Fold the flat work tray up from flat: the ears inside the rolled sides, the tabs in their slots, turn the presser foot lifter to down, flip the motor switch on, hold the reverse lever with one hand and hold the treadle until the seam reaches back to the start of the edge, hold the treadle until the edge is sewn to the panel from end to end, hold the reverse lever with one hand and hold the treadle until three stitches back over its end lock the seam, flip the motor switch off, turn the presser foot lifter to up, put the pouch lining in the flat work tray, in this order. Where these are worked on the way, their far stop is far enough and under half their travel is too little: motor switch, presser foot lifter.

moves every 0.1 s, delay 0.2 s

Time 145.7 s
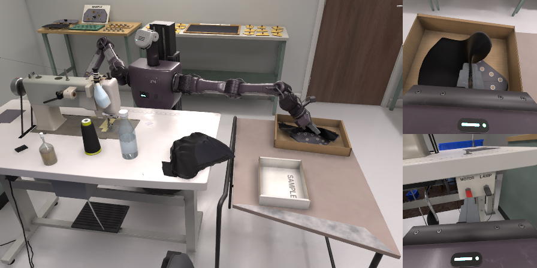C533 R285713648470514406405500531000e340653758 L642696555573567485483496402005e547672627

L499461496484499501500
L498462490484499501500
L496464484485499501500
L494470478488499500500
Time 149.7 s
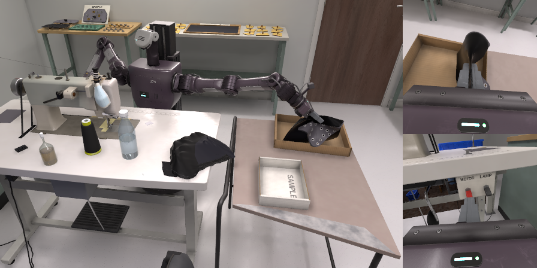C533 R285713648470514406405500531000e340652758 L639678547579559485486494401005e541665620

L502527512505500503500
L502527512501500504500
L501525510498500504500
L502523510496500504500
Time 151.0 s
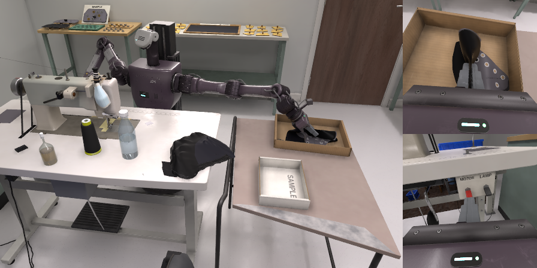C533 R285713648470514406405500531000e340652758 L640700555574566489485500401005e547674626

L494448503500510496500
L492447501499513494500
L491447497500515493500
L490451490501515493500
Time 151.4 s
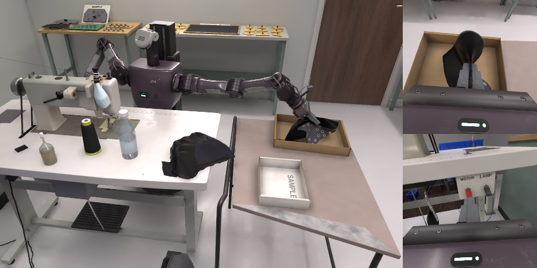C533 R285713648470514406405500531000e340652758 L639679555575562478472500404005e550673631

L488455481502514495500
L487468472501510497500e485471484
L487480467500506499500e479469480
L492490478e485482485
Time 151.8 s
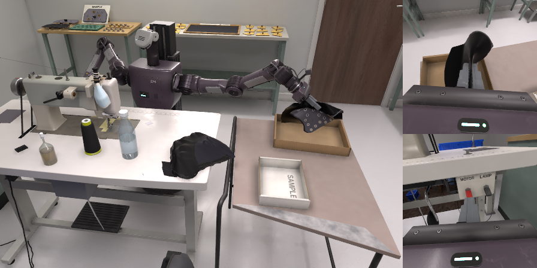C533 R285713648470514406405500531000e340652758 L634660549574557463453505412005e546665627

L496497493e495496495
Le500501501
hold
hold
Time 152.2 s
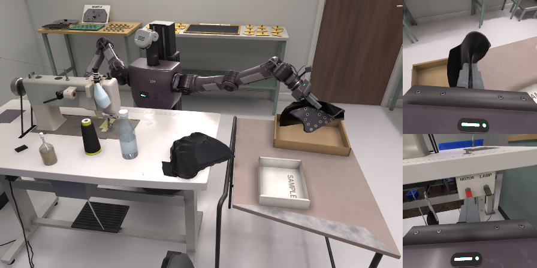C533 R285713648470514406405500531000e340652758 L631656541573557461450505414005e542660623

hold
hold
L500498501500501499500
hold
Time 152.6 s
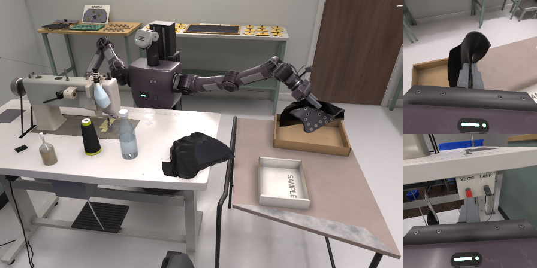C533 R285713648470514406405500531000e340652758 L632656541573556461450505414005e542661624

hold
hold
hold
hold
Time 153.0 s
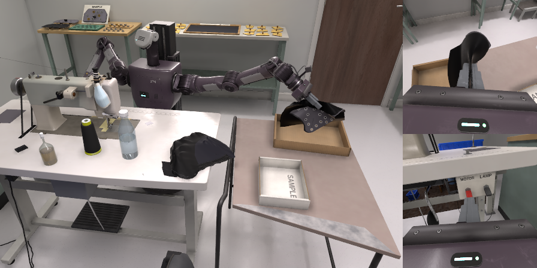C533 R285713648470514406405500531000e340652758 L632656541573556461449505414005e543661624

hold
hold
hold
hold
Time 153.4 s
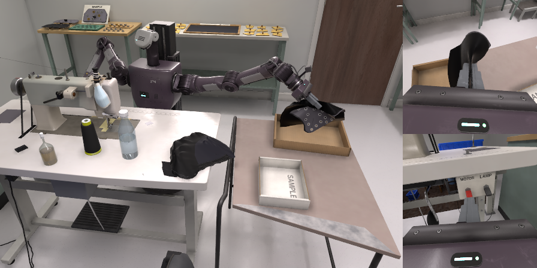C533 R285713648470514406405500531000e340652758 L632656541573556461449505414005e543661624

hold
hold
hold
hold
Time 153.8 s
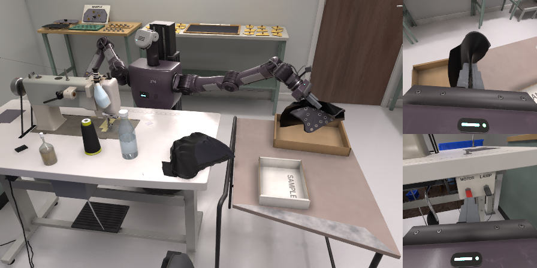C533 R285713648470514406405500531000e340653758 L632656541573556461449505414005e543661624

hold
hold
hold
L496503491492500502500
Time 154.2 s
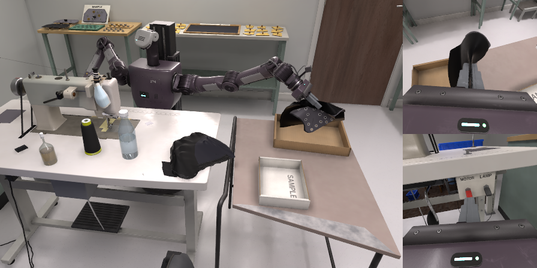C533 R285713648470514406405500531000e340653758 L632656541573556461449505414005e543661624

L494510481486500503500
L497521484489500502500
L500528491
L503531498502500500500
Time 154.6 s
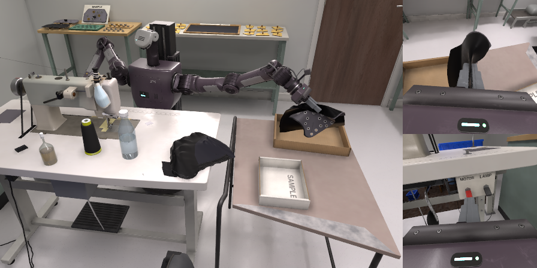C533 R285713648470514406405500531000e340653758 L630660536572552454450493414005e544664624

L504529501506499499500
L502518502
hold
hold
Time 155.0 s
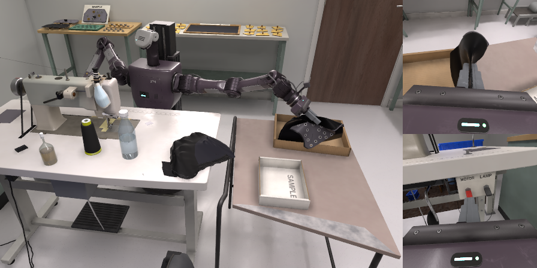C533 R285713648470514406405500531000e340652758 L632673534573553457451496413005e546670625

L499498501500500500500
hold
hold
L499500502507503499500
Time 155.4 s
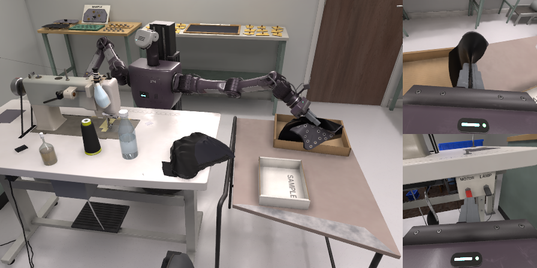C533 R285713648470514406405500531000e340653758 L632674534573554457451497413005e546671625

L499502503513506497500
L499502504515507497500
L500504505516507497500
L500505504515506498500
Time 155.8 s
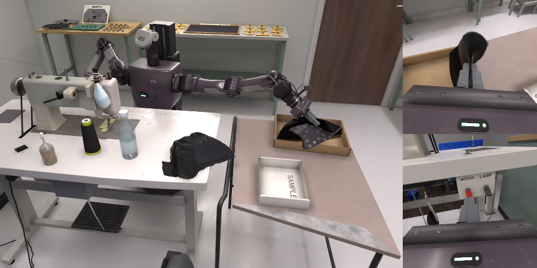C533 R285713648470514406405500531000e340653758 L632675535572557460446509416005e545669623

L502507504513504498500
L502512505508500498500
L504517506501495498500
L507520507494491499500
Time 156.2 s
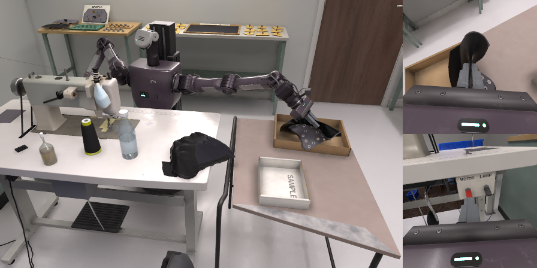C533 R285713648470514406405500531000e340652758 L632679536571563469442528424005e539664618

L506518508491491501500
L503510506493494501500
hold
hold
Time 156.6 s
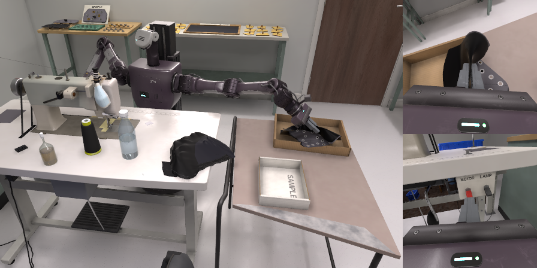C533 R285713648470514406405500531000e340652758 L635687539575560472452520415005e544671623

hold
hold
L501501503495498501500
L503503506491495503500
L504505507489494503500
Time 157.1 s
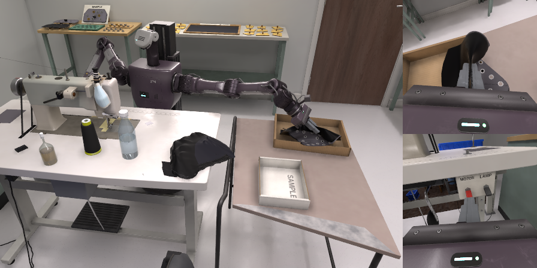C533 R285713648470514406405500531000e340653758 L635686539575560471452519414005e545672623

L503504506489494503500
L503504507489495503500
L503504508488495504500
L503504508488494504500
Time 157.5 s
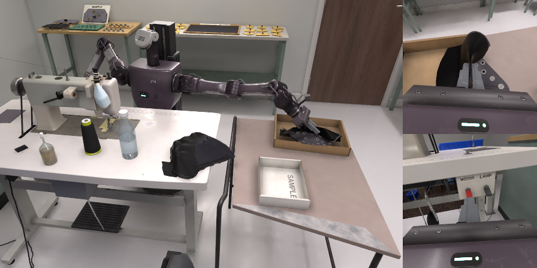C533 R285713648470514406405500531000e340652758 L636689541575558468459503409005e549676629

L503503507488494504500
L503503507489495504500
L503503508489495505500
L503502507489495505500
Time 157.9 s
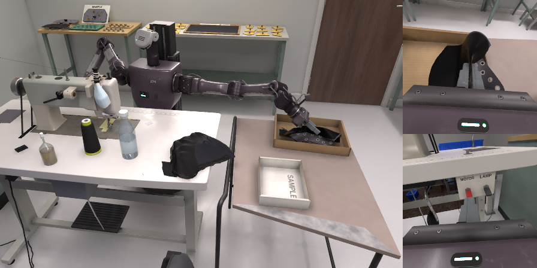C533 R285713648470514406405500531000e340653758 L638691544574557465467486407005e551678633

L503502507490495505500
L502501506491495505500
L501501507491495505500
L501501506491495505500
